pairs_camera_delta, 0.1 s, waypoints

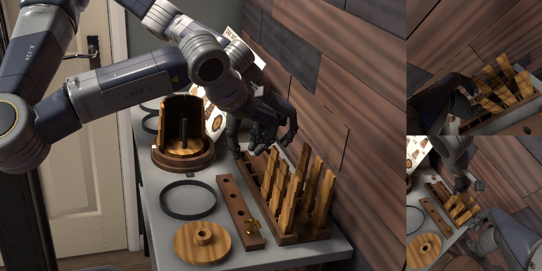R 82 27 818, -3 87 50, 84 -25 48, 26, tips 15 26 124, 24 67 125, 6 67 125, -10 40 66, -21 39 59. L 177 13 1037, -2 87 50, -97 9 -20, 24, tips 15 -28 124, 23 -66 126, 7 -66 125, -10 -41 66, -21 -39 60. Base. Camera 703, 3 -87 -50

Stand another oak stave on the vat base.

R: position x=-1 y=+0 z=-1 rotation rx=+0.3 ry=+0.7 rz=+0.0 grip=-1 thumb thumb_x=+0 thumb_y=+0 thumb_z=+0 ring ring_x=+0 ring_y=+0 ring_z=+0 little little_x=-1 little_y=+1 little_z=-1 | L: position x=+0 y=+5 z=+3 rotation rx=+0.1 ry=+0.2 rz=+0.2 grip=-1 thumb thumb_x=+0 thumb_y=-1 thumb_z=+0 index index_x=+0 index_y=+0 index_z=+0 middle middle_x=+0 middle_y=+1 middle_z=+0 ring ring_x=+0 ring_y=+0 ring_z=-1 little little_x=+0 little_y=+0 little_z=+0 | base forward=+1 left=+0 turn_left=+0.0
